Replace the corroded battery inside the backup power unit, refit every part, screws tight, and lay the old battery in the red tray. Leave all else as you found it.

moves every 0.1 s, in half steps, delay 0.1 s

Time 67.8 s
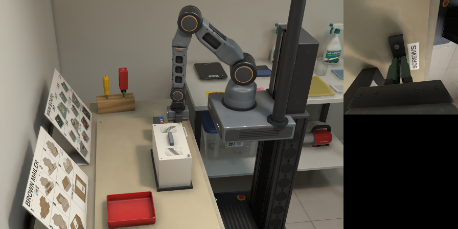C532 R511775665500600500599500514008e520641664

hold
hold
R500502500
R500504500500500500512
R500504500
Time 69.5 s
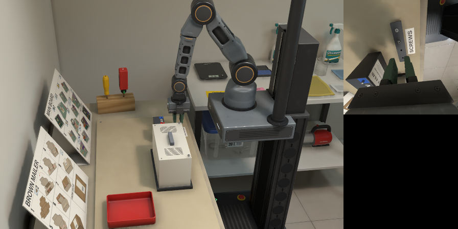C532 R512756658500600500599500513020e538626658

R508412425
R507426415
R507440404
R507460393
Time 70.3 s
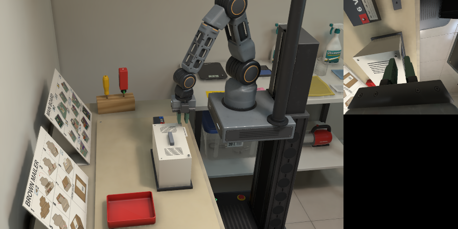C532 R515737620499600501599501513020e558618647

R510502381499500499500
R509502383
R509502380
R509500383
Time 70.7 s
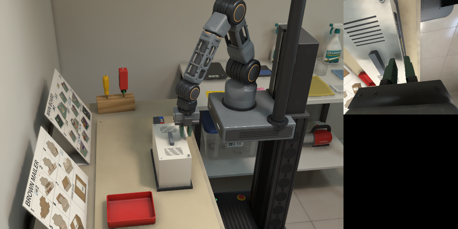C532 R517737593499600501599500513020e555623633

R510500384
R509502394
R507502410
R505504436
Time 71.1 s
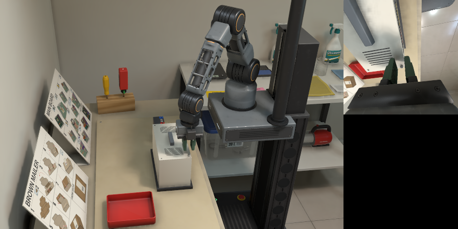C532 R519737571499600501599500513020e554628621

R503504463
R500504486499500499500
hold
R500500500
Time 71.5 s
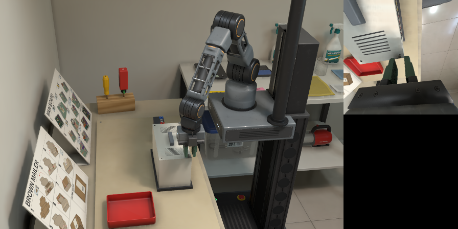C532 R519738567500600500599500513020e554630619

hold
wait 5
R499508499
R497516497
R499518499
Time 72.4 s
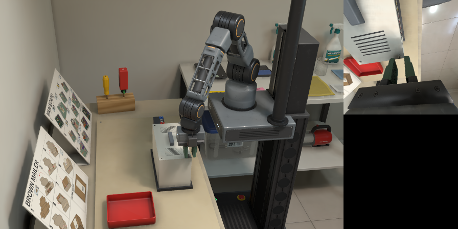C532 R519739566500600500599500513020e554631618

R500514500
R500508500
R500506500
hold
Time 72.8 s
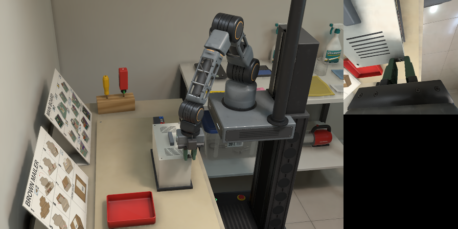C532 R519742566500600500599500513020e552632617

hold
R500500500500500500480
hold
hold
hold
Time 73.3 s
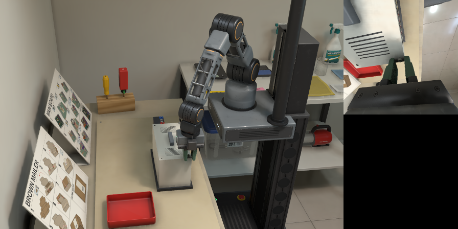C532 R519742566500600500599500513019e552632617

hold
hold
hold
R500496500
R500494500
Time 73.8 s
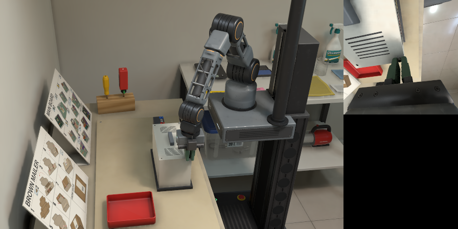C532 R519742566500600500599500513008e552632617

R500492500
R500492500
R500492500
hold
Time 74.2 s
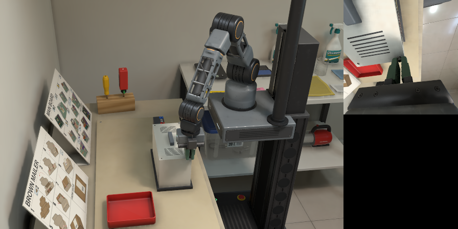C532 R519740566500600500599500513008e553631617

hold
hold
R500488503
R500478508
R497474528
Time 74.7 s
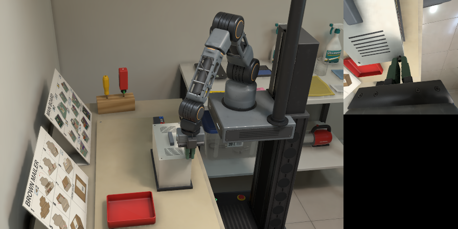C532 R519739566500600500599500513008e553631618

R495478552
R493486579
R493496599
R491500612
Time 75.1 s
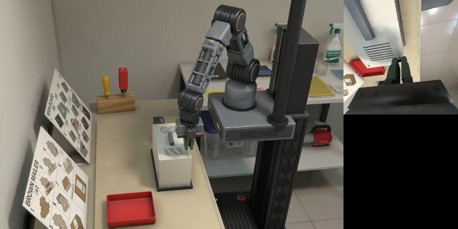C532 R518735579500600500599500513008e555624628

R491500614
R491500614
R493500616
R491500617
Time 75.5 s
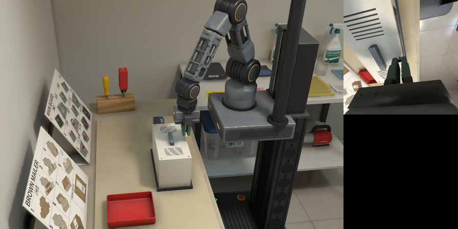C532 R517735599500600499599500513008e557620638

R490502616
R490508613
R491514612
R491532609501500501500
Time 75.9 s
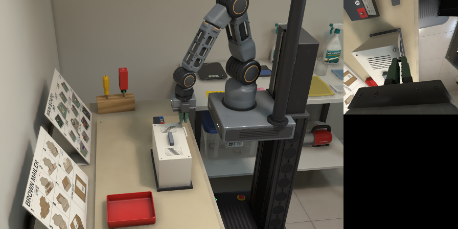C532 R515735623501600499599499513008e560617648

R491550603
R492572589
R492584578
R493594568
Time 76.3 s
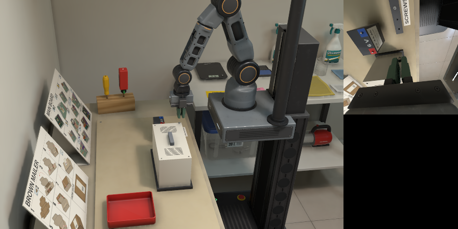C532 R514745644500600499599500513008e552619653

R495598561
R496592545
R497582528501500501500
R498560513
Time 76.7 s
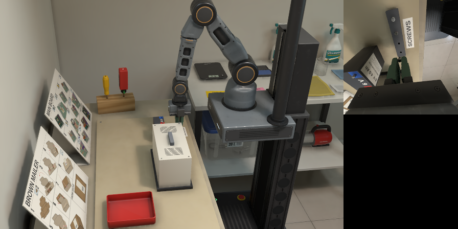C532 R513764656501600499599500513008e531631657

R499538504
hold
R500506500
hold
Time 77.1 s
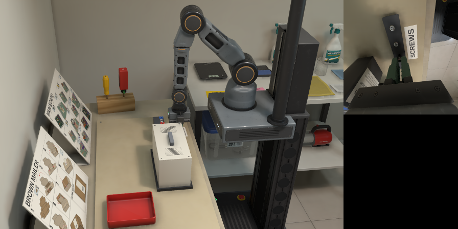C532 R513773658500600500599500513008e522639658

R500500500
hold
R500500500500500500500
R500500500
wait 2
R500502500
R499506501
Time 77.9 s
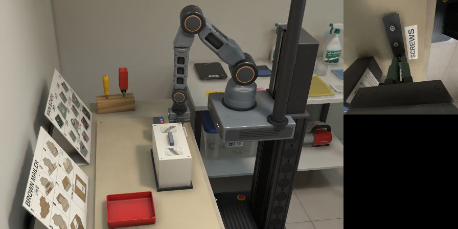C532 R513773658500600500599500514008e522639658

R499508501
R500508500
R500510500
R500510500
